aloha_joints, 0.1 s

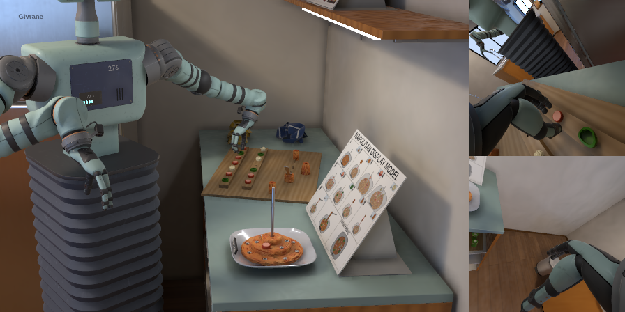R joints 38 56 -33 132 78 -115 100, 419 -203 250, 0 0 -100, 100 0 0, 81, tips 13 -10 103, 18 89 104, 3 90 105. L joints -40 53 40 41 139 -131 -109, -102 653 61, 0 0 -100, -27 96 0, 30, tips 13 -18 104, 18 -61 105, 3 -61 105. Torso joints 339. Base. Camera 1537 -735 752, -73 61 -32, 64 77 0
[-0.694, 0.933, 0.706, 0.708, 2.434, -2.290, -1.903, 0.37, 0.013, -0.018, 0.104, 0.018, -0.061, 0.105, 0.003, -0.061, 0.105, 0.660, 0.975, -0.573, 2.308, 1.359, -2.012, 1.743, 1.00, 0.013, -0.010, 0.103, 0.018, 0.089, 0.104, 0.003, 0.090, 0.105, 0.339, 0.000, 0.000, 0.000]

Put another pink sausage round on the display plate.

[-0.682, 0.913, 0.701, 0.720, 2.403, -2.264, -1.914, 0.37, 0.013, -0.018, 0.104, 0.018, -0.060, 0.105, 0.003, -0.061, 0.105, 0.660, 0.975, -0.573, 2.308, 1.359, -2.012, 1.743, 1.00, 0.013, -0.010, 0.103, 0.018, 0.089, 0.104, 0.003, 0.090, 0.105, 0.339, 0.000, 0.000, 0.000]
